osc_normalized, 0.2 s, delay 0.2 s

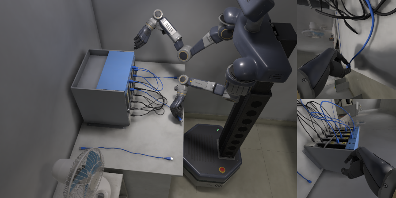R 622 -253 314, 71 7 -70, -5 100 5, 9, tips 16 30 124, 16 64 125, 6 43 75, -10 41 66, -21 39 60. L 307 97 42, -40 60 -70, -82 -57 -2, 2, tips 14 -35 125, 15 -60 127, 7 -44 65, -10 -42 57, -22 -41 52. Base. Camera 391 948 1234, 8 -63 -77, -99 -11 -2

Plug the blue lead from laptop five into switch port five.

[-0.002, 0.000, 0.002, 0.000, 0.000, 0.000, 0.82, 0.000, 0.000, 0.000, 0.000, 0.000, 0.000, 0.000, 0.000, 0.000, 0.000, 0.000, 0.000, 0.000, 0.000, 0.000, 0.040, 0.074, 0.065, -0.038, -0.007, -0.087, 1.00, 0.000, 0.000, 0.000, 0.000, 0.000, 0.000, 0.000, 0.000, 0.000, 0.000, 0.000, 0.000, -0.002, -0.001, 0.006, 0.000, 0.000, 0.000]
